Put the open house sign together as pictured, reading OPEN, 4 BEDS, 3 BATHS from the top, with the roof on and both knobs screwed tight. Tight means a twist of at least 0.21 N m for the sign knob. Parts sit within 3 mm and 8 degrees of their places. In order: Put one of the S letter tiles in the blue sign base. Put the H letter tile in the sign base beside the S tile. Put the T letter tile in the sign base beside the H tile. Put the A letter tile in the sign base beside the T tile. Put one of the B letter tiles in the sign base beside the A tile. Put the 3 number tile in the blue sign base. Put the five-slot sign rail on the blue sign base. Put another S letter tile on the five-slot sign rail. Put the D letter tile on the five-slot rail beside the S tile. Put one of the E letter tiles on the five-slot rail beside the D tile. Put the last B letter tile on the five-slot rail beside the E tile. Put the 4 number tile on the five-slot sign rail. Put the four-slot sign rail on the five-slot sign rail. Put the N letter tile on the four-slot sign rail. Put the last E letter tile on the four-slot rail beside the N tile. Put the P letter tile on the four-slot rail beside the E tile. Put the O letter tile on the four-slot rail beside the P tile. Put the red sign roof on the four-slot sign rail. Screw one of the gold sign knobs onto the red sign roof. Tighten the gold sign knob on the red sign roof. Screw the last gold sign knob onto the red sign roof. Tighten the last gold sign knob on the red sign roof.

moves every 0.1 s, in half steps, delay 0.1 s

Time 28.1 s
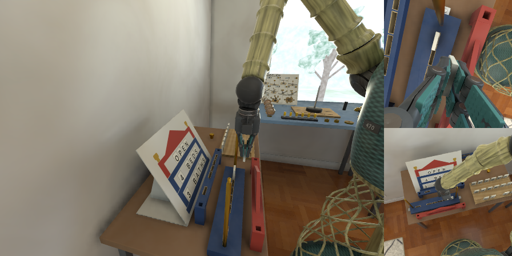C523 R544589400504600509596498472007e586433450

R471584498e445554463
R489574502e458542464
R498560501e469534467
R500544500e479524476
R500528500e486516485
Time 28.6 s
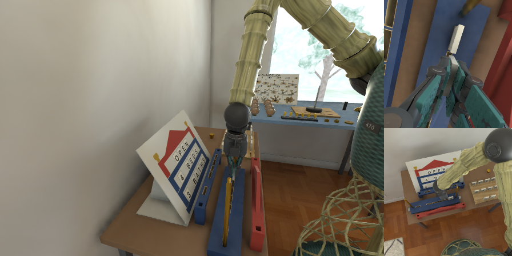C523 R537608400504600508596499472007e572447441

R501514502e493508492
R500504500e498502497
hold
hold
hold
R500502500501502502500
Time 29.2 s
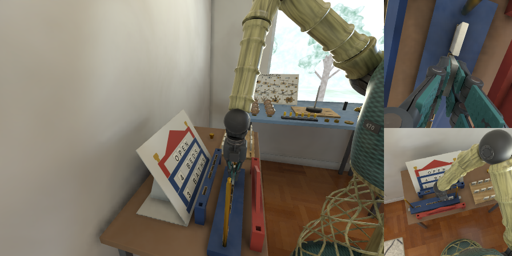C523 R537612400503600508596499472007e570449439

R500506500
R500508500501500502500
R500510500
R500510500
R500510500
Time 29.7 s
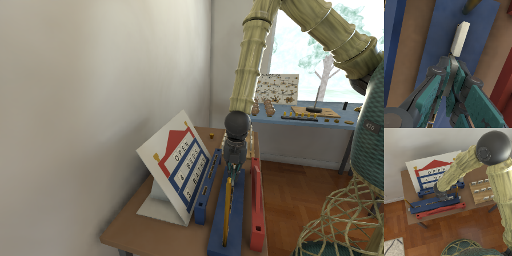C523 R537614400502600509596500471007e570449436

R500510500
R500514500
R500512500
R500510500
hold
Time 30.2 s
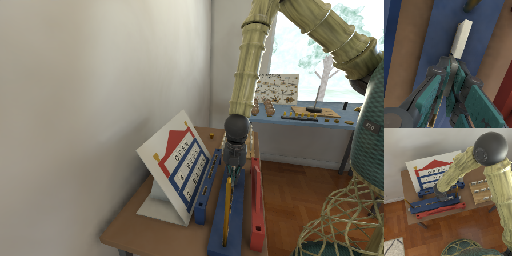C523 R537617400502600509596500471007e568451435

hold
R500502500500500500523
hold
hold
hold
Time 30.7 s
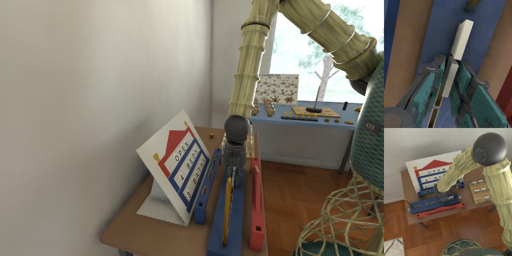C523 R537618400502600509596500471030e568452434

hold
R502490499e504494511
R501476497
R500456500
R497440502
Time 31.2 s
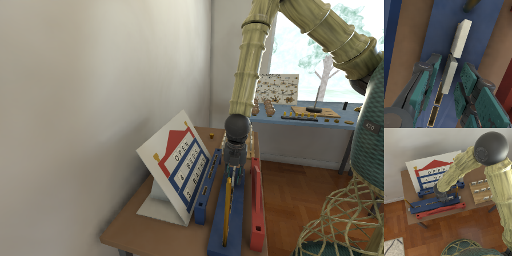C523 R537615399502600509596500471031e569450436

R481438511
R462444527498500501500
R447450548
R443452564e518502594
R454460583497500499500e524504600
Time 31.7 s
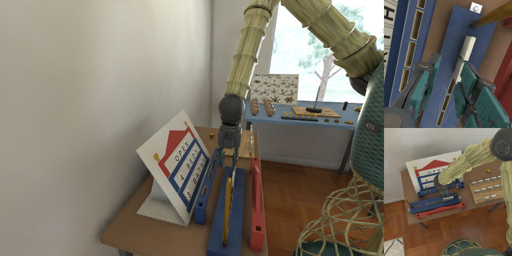C523 R528599407502600508596501471031e577444455

R474472597e530500594
R498484603e537496585
R520492604498500501500e542492579
R536500604e547490575
R544502602e551492574
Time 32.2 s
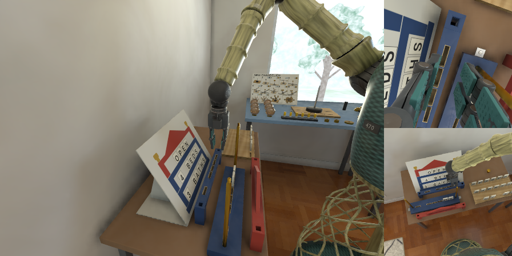C523 R525593431502600506596500471031e585443475

R549500599500500500500e556492571
R553498597497500499500
R554496596
R554496596
R553494597500500500500e572498571
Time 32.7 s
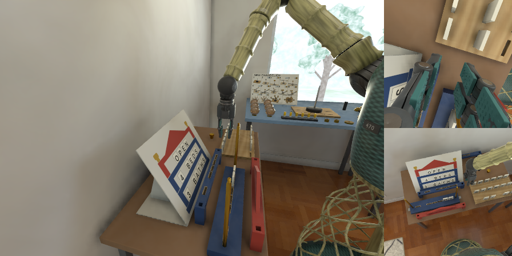C523 R539593458501600503596500471031e601442495

R552492595e579504574
R551494598499500498500
R551494598499500498500
R550496596500500500500
R550500596500500500500e585514557
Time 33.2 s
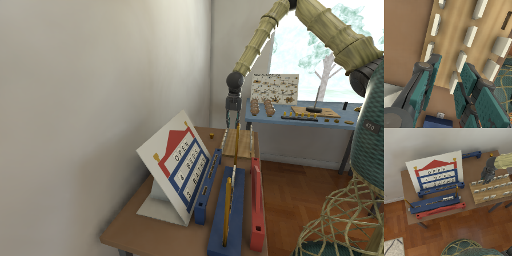C523 R553592485501600502596500471031e624443515

R551506598e583522558
R550516596500500500500
R547530591
R542542582500500500500
R531552563e517538532
